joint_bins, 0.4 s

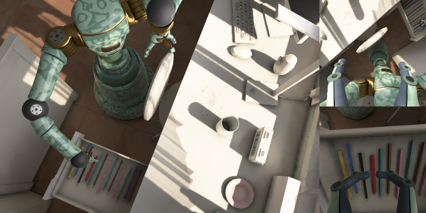R joints 98 49 -122 69 107 -60 -27, 464 -307 63, -6 7 -100, 75 66 0, 8, tips 0 -10 84, 0 9 84. L joints 165 29 -113 80 -37 111 -40, 339 112 543, 0 0 -100, 0 -100 0, 83, tips 0 50 96, 0 -49 97. Torso joints 225. Camera 657 -57 1189, -23 12 -97, 46 89 0

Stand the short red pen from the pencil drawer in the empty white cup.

100 113 133 99 135 144 114 25 128 126 130 128 131 130 128 128 128 128 128 128 128 255 128 128 128 128 128 128 128
